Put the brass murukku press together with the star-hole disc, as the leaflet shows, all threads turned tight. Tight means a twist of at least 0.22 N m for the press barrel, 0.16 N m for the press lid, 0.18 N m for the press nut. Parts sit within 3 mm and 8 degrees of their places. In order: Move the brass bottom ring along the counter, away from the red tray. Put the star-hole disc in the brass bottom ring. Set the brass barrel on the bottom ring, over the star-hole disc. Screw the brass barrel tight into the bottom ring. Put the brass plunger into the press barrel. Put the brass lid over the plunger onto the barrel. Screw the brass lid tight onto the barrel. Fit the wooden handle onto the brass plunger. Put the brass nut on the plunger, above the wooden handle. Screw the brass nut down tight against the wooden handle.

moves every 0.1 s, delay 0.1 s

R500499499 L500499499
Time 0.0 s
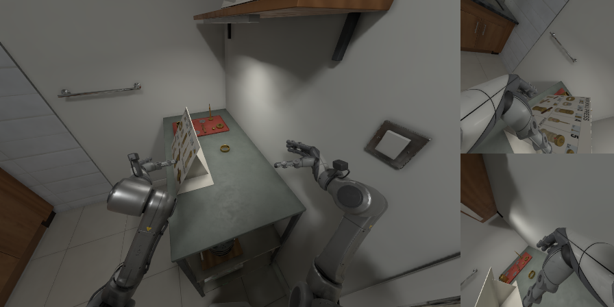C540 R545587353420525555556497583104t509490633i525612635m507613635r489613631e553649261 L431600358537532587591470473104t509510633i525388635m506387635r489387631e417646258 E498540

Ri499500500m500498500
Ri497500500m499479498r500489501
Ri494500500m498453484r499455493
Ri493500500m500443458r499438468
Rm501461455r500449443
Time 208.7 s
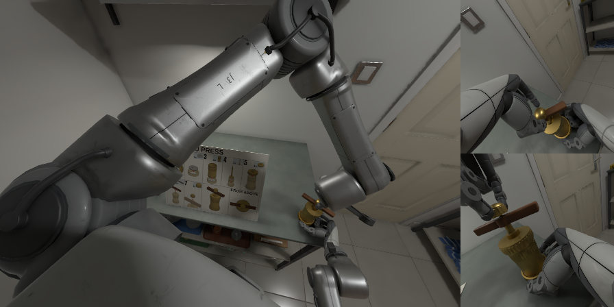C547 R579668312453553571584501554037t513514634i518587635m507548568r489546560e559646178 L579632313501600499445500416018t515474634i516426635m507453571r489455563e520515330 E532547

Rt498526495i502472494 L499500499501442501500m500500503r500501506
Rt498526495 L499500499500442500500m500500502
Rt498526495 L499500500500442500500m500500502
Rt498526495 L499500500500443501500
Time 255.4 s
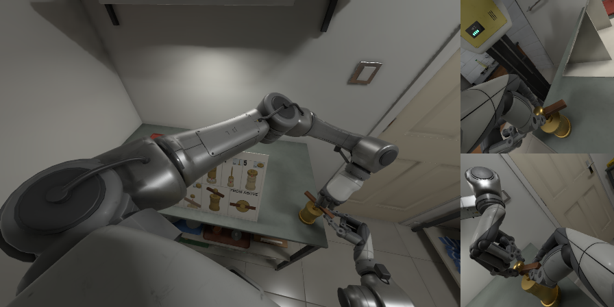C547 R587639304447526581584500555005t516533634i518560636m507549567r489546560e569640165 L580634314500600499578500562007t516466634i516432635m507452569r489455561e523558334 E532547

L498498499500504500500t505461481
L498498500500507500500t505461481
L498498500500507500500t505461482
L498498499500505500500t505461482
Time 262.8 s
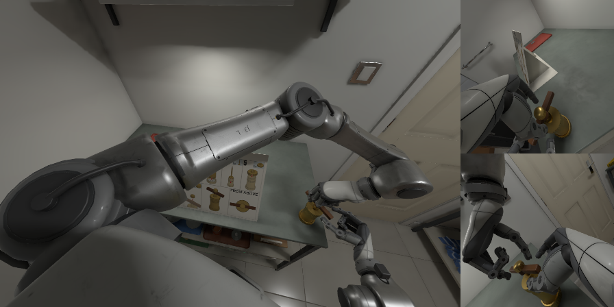C547 R587639304447526581584500555030t513518634i516581635m507547579r489543571e569640166 L580634314500600500597500475032t513482634i516416635m507453579r489456570e531548325 E532547

R499499499t500502500
hold
R499499499 L498498499
R500499497 L497492499
R502498493 L496482499
R504496490 L489474496500502500500
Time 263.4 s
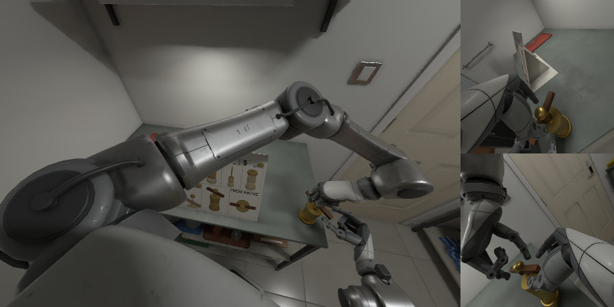C547 R587639303447526581584500555027t514521634i516581635m507547580r489543571e569640165 L579633314500600500597500475032t513482634i516416635m507453580r489457571e531548325 E532547

R506494488 L477471492500506500500
R506491487 L470475489500510500500
R505487488 L469481489500515500500
R504484490 L472487490500518501500
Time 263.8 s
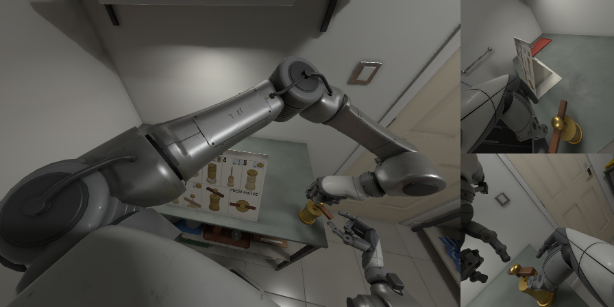C547 R590637299447526581584500555027t514521634i516581635m507547580r489543571e572637160 L572622311501600500594499467032t513482634i516416635m507453580r489457571e526537330 E532547

R503482493 L475491491500519501500
R502483496 L478493491500518501500
R501485497 L479494492500517501500
R499486498 L481495493500516501500
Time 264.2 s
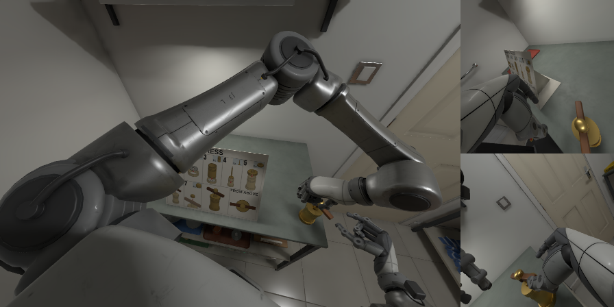C547 R592630296447526581584500555027t514521634i516581635m507547580r489543571e575634157 L562618307501600500582499443032t513482634i516416635m507453580r489457571e522529333 E532547

R499488499 L484496494500514500500
R499489500 L487496496500511500500
R499491500 L490497497500509501500
R499494500 L493498497500506501500
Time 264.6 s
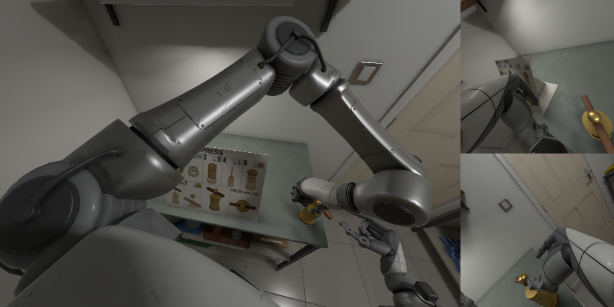C547 R592625295447526581584500555027t514521634i516581635m507547580r489543571e577634157 L555616305501600500569500428032t513482634i516416635m507453580r489457571e520524334 E532547

hold
hold
R498499499
hold
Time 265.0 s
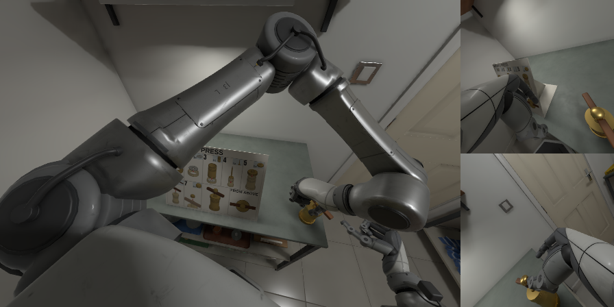C547 R592624295447526581584500555027t514521634i516581635m507547580r489543571e577634158 L554616304500600500565500424032t513482634i516416635m507453580r489457571e519523334 E532547

hold
hold
hold
hold
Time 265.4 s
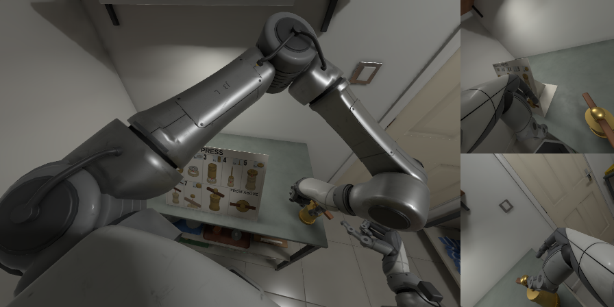C547 R592624295447526581584500555027t514521634i516581635m507547580r489543571e577634157 L554616304500600500565500424032t513482634i516416635m507453580r489457571e519523334 E532547

hold
hold
hold
hold
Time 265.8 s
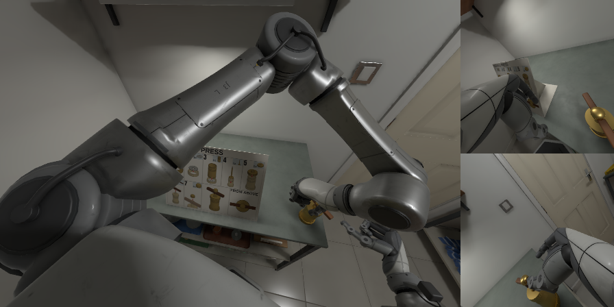C547 R592624295447526581584500555027t514521634i516581635m507547580r489543571e577634157 L554616304500600500565500424032t513482634i516416635m507453580r489457571e519523334 E532547

done
